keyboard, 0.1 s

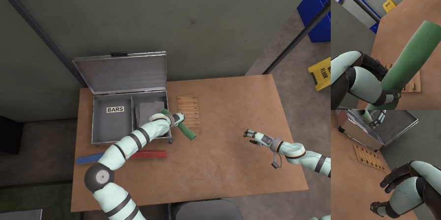R 417 929 193, -26 94 22, -71 -34 62, 28, tips 13 19 104, 18 60 105, 3 59 105. L 66 904 265, 4 100 4, -77 6 -63, 20, tips 14 -22 105, 17 -55 105, 3 -55 105. Base. Camera 1891, 0 94 35, 100 0 0

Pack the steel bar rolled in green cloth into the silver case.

R> x1 L> a4 w4 e3 x15
